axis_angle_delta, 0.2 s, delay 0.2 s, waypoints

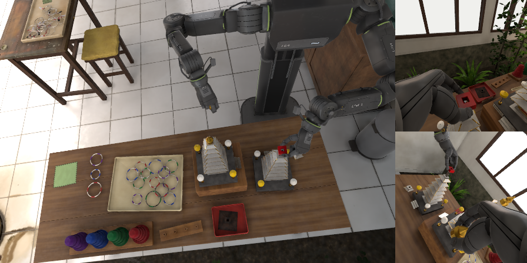R 372 -373 1172, 0 0 -100, 89 45 0, 18, tips 12 24 104, 19 54 105, 5 55 105, -9 36 47, -18 35 43. L 552 -114 1126, 1 -64 -77, -100 -2 1, 15, tips 13 -20 104, 13 -58 105, 5 -38 53, -9 -36 47, -19 -35 42. Base. Camera 892 -304 2073, -41 -13 -90, -1 99 -14

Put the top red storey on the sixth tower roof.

right position: 0.0 0.0 0.0; rotation: -0.73 -0.40 0.55 0.4; gripper: 0.3; thumb: 0.1 1.1 -0.3; index: 0.0 -0.4 -0.1; middle: 0.0 -0.6 -0.2; ring: 0.0 0.0 0.0; little: 0.1 0.0 0.0
left position: 0.0 0.0 -3.3; rotation: -0.35 -0.76 0.55 0.9; gripper: 0.0; thumb: 0.0 -1.3 -0.3; index: 0.2 1.3 -0.3; middle: 0.0 0.0 0.0; ring: 0.0 0.0 0.0; little: 0.1 0.1 0.2
base: 0.0 0.0 0.0
